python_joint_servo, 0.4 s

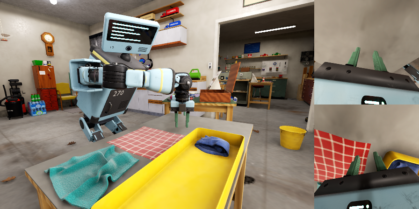R joints 122 23 -95 79 89 -84 -57, 597 -122 65, 0 0 -100, 92 38 0, 40. L joints 117 28 -89 101 83 -90 5, 507 97 65, 0 1 -100, -93 -38 0, 39. Torso joints 294. Base. Camera 846 -804 302, -49 85 -18, 87 49 -2
right.servo_j([2.136, 0.408, -1.659, 1.377, 1.561, -1.470, -0.990])
right.gripper.move(0.040)
left.servo_j([2.043, 0.483, -1.547, 1.757, 1.454, -1.563, 0.089])
left.gripper.move(0.039)
torso.move(0.294)
base.move(0.000, 0.000, 0.000)

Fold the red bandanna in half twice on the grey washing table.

right.servo_j([2.137, 0.408, -1.659, 1.378, 1.561, -1.471, -0.989])
left.servo_j([2.043, 0.484, -1.547, 1.760, 1.453, -1.563, 0.090])
base.move(-0.017, 0.017, -0.234)
